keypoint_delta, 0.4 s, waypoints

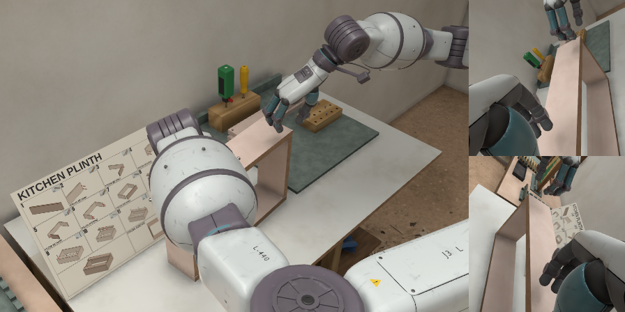R 142 759 1066, -11 98 18, -92 -3 -40, 42, tips 22 27 153, 33 89 154, 9 89 155. L -89 744 823, -14 99 9, -17 6 -98, 42, tips 21 -26 153, 30 -89 154, 6 -89 155. Base. Camera 1078, 0 63 77, 100 0 0

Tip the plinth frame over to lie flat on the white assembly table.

R558556457456483550462481521t500500500i500500500m500501499 L555567426453489536476487520t500499500i500500500m500500500 B500500500
